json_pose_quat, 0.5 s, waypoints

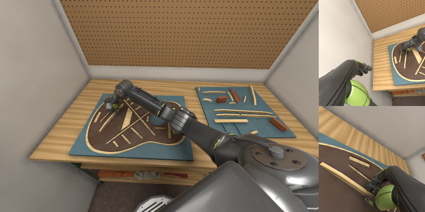R 627 -33 911, 5 -1 -100, 78 63 3, 4, tips 15 37 125, 24 56 126, 7 56 126, -10 42 57, -22 41 52. L 390 284 1287, -5 -16 -99, -99 17 2, 96, tips 15 12 123, 21 -106 124, 4 -106 125, -13 -107 122, -28 -104 102. Base. Head -29 46. Camera 93 -38 1433, 61 -34 -72, -48 -88 0
{"right": {"position": [0.627, -0.033, 0.911], "rotation": [0.024, 0.430, 0.902, 0.006], "gripper": 0.004, "thumb": [0.015, 0.037, 0.125], "index": [0.024, 0.056, 0.126], "middle": [0.007, 0.056, 0.126], "ring": [-0.010, 0.042, 0.057], "little": [-0.022, 0.041, 0.052]}, "left": {"position": [0.390, 0.284, 1.287], "rotation": [0.069, 0.644, -0.761, 0.047], "gripper": 0.096, "thumb": [0.015, 0.012, 0.123], "index": [0.021, -0.106, 0.124], "middle": [0.004, -0.106, 0.125], "ring": [-0.013, -0.107, 0.122], "little": [-0.028, -0.104, 0.102]}, "base": [0.000, 0.000, 0.000], "head": [-0.500, 0.798]}

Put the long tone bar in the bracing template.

{"right": {"position": [0.625, -0.032, 0.911], "rotation": [0.021, 0.433, 0.901, 0.006], "gripper": 0.000, "thumb": [0.016, 0.045, 0.121], "index": [0.023, 0.052, 0.124], "middle": [0.006, 0.052, 0.123], "little": [-0.021, 0.040, 0.054]}, "head": [-0.498, 0.797]}
